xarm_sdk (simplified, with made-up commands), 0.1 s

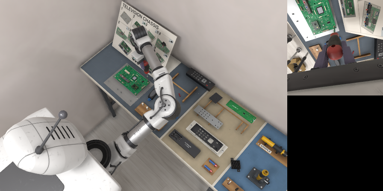R 737 232 193, 1 -4 -100, 100 -9 1, 31. Base. Camera 245 -395 1282, 28 41 -87, 70 -71 -10
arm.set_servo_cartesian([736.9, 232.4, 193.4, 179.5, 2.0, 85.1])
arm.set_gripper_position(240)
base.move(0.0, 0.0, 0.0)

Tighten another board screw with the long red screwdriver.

arm.set_servo_cartesian([735.2, 232.7, 192.4, 180.0, 1.6, 53.6])
arm.set_gripper_position(165)
